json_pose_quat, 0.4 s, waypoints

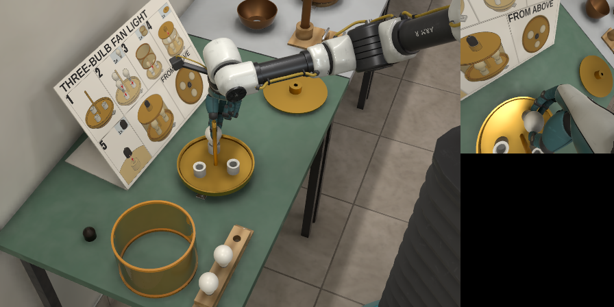R 370 -564 98, 31 35 -88, -49 -74 -46, 32, tips 9 23 124, 25 69 125, 7 71 125, -10 43 56, -22 41 51. Base. Camera 731 347 1115, -27 -61 -75, -91 41 -1
{"arm": {"position": [0.370, -0.564, 0.098], "rotation": [0.220, -0.927, 0.288, -0.098], "gripper": 0.032, "thumb": [0.009, 0.023, 0.124], "index": [0.025, 0.069, 0.125], "middle": [0.007, 0.071, 0.125], "ring": [-0.010, 0.043, 0.056], "little": [-0.022, 0.041, 0.051]}, "base": [0.000, 0.000, 0.000]}

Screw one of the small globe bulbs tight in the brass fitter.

{"arm": {"position": [0.368, -0.560, 0.098], "rotation": [0.189, -0.806, 0.539, -0.154], "gripper": 0.012, "thumb": [0.024, 0.053, 0.114], "index": [0.022, 0.055, 0.121], "middle": [0.005, 0.054, 0.119], "ring": [-0.011, 0.044, 0.055], "little": [-0.021, 0.041, 0.050]}}
